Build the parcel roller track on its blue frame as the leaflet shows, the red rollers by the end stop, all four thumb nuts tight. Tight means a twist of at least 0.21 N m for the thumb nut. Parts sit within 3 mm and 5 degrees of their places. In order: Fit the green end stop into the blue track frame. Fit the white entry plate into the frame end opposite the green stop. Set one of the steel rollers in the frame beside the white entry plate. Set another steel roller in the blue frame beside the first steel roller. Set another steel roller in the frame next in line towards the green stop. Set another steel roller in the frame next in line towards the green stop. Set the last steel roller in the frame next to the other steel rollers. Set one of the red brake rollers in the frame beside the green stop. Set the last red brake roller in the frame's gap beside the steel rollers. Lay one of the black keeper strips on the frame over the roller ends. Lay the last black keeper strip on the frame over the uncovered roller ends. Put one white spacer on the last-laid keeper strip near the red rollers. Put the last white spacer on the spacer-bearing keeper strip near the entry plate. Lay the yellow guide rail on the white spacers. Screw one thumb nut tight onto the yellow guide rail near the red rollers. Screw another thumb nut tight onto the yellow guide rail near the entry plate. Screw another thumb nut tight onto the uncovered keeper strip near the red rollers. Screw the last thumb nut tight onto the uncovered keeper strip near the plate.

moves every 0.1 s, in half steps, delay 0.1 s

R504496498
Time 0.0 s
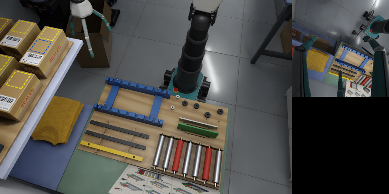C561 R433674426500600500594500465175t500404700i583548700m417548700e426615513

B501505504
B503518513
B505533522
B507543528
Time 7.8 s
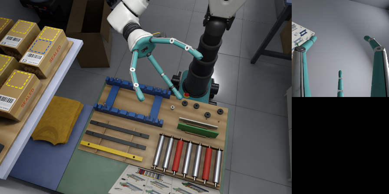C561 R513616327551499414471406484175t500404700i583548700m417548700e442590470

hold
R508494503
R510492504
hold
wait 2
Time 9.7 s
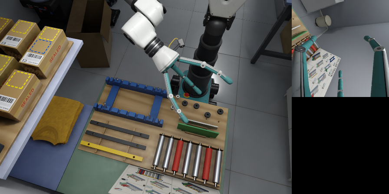C561 R542648335571547447495429430175t500404700i583548700m417548700e446587450

R557636548578496541500e535542390
R541626546573506546500e543544389
R527612539566514550500e546556392
R519596531556520552500e550566397
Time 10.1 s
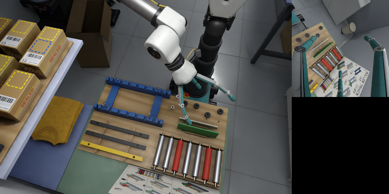C561 R550673344556579477508467406175t500404700i583548700m417548700e452592432

R511580521547526552500e553572404
R508564514536532550500e554572415
R505550507526534548500
R503536503518534544500e552570437
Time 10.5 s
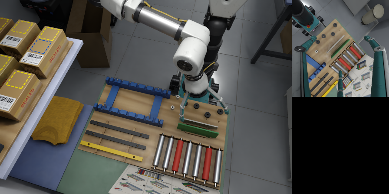C561 R550688349529596495499495400175t500404700i583548700m417548700e461603415

R504524500513532538500e550574447
R504516500509530531500e541574459
R504508498504526524500e533554471
R502504499501520519500e528536478
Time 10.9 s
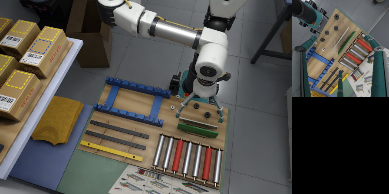C561 R548693349507600500481501402175t500404700i583548700m417548700e469614405

R502502499501512513500
hold
hold
hold
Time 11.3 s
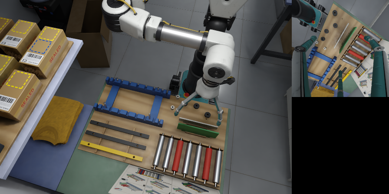C561 R548693349501600500474500403175t500404700i583548700m417548700e473619402

hold
hold
hold
R501500502
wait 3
R513528479500502500500t500502500i498499500m502499500
R522558459t500508500i493496500m507496500
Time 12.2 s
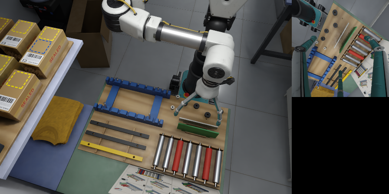C561 R548694349500600500474500403175t500404700i583548700m417548700e473619402

R529582445501502502500t500512500i490494500m510494500
R531590444t500511500i490494500m510494500
R521590463t500511500i490495500m510495500
R512588482t500511500i490495500m510495500
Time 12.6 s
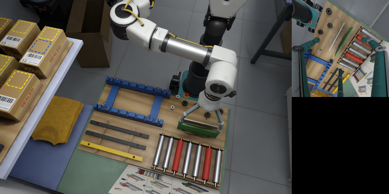C561 R551705341500600501473501404155t500416700i573542700m427542700e480625397

R505576496t500511500i490495500m510495500
R503560501t500511500i491494500m509494500
R503536501t500511500i491494500m509494500
R503518501t500511500i491494500m509494500
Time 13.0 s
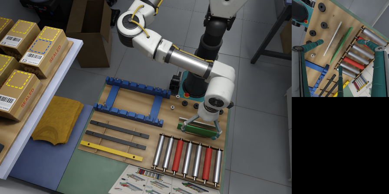C561 R553719338500600501473501404128t500430700i561535700m439536700e484632396

Rt500511500i490494500m510494500
Rt500511500i490494500m510494500
Rt500511500i490494500m510494500
Rt500512500i490494500m510494500
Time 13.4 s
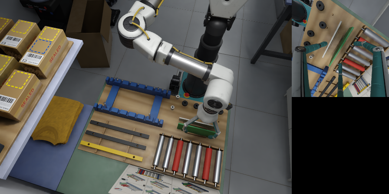C561 R553721338500600500473500404099t500444700i549528700m451528700e484634397

Rt500512500i490494500m510494500
Rt500512500i490494500m510494500
Rt500512500i489494500m511494500
Rt500512500i489494500m511494500
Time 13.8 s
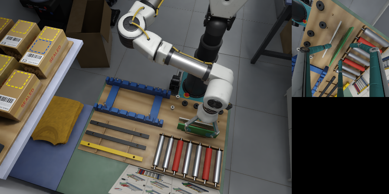C561 R553721338500600500473500404070t500460700i536521700m464521700e484634397

Rt500512500i489494500m511494500
Rt500505499i494497499m506497499
Rt500517495i479488493m521488493
R503502501t500502500i497499500m503498500
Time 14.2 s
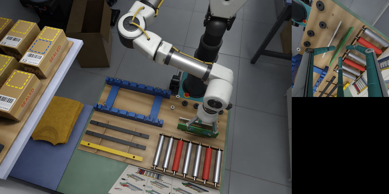C561 R553721338500600500473500404041t500474700i524514700m476514700e484634397

R503520501498500501500t500509498i489494497m511494497
R503538503t500493503i508505504m492505504
R503544503
R505538502t500494502
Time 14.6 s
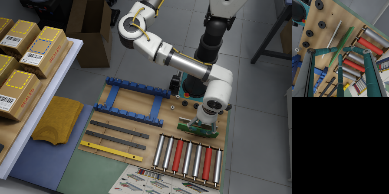C561 R553724338499600500473500404021t500482698i514508697m486508697e484635397

R504522500
R503510501i501500500
hold
hold
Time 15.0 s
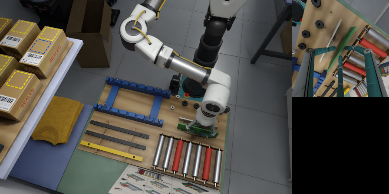C561 R553729338500600500473500404035t500476700i521512700m480512700e485638397

hold
Rt500504500i496498500m504497500
Rt500510500i491495500m509495500
Rt500512500i489494500m511493500
Rt500502499i497498499m503498499
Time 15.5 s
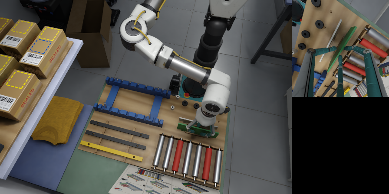C561 R553729338500600500473500404027t500480700i517510700m483510700e485638397

Rt500509496i488493495m512493495
Rt500504500i497498500m503498500
Rt500507498i491495497m509495497
Rt500515494i484489492m517489492
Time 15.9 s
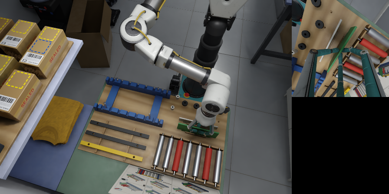C561 R553729338500600500473500404005t500489698i507505697m494505698e485638397

Rt500524488i472482483m529482483
Ri474483486m526483485
R503492501t500523490i474483486m526482485
R503478501t500523491
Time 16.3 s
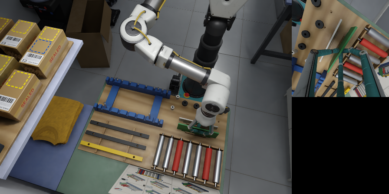C561 R553730338500600500473500404001t500491697i504504696m496504697e485638397

R501460502i475482486e489478500
R493442505500498500500e481464501
R480428510500492500500i474483485m525481485
R457422522500482500500m526483485
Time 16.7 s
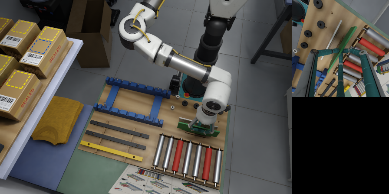C561 R552725339500600500473500404001t500491697i504504697m497504697e484636397

R433420536500472500500
R402422551500460500500
R383424562500452500500
R370428569502448499500e398450598
